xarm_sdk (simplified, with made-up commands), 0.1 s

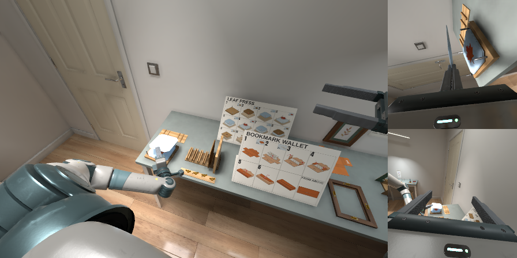R 659 -60 574, 11 99 -10, 99 -11 0, 128. L 495 524 114, 61 77 -16, -12 -10 -99, 1. Base. Camera 125 45 833, 60 39 -70, 54 -84 0
right.set_servo_cartesian([658.5, -60.2, 574.4, 177.2, -84.3, 86.7])
right.set_gripper_position(850)
left.set_servo_cartesian([495.5, 524.2, 114.0, -98.9, 1.7, -38.8])
left.set_gripper_position(5)
base.move(0.0, 0.0, 0.0)

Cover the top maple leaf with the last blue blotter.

right.set_servo_cartesian([658.3, -60.1, 574.5, 176.8, -84.4, 87.2])
left.set_servo_cartesian([487.3, 544.5, 95.9, -96.1, 5.7, -39.4])
left.set_gripper_position(0)
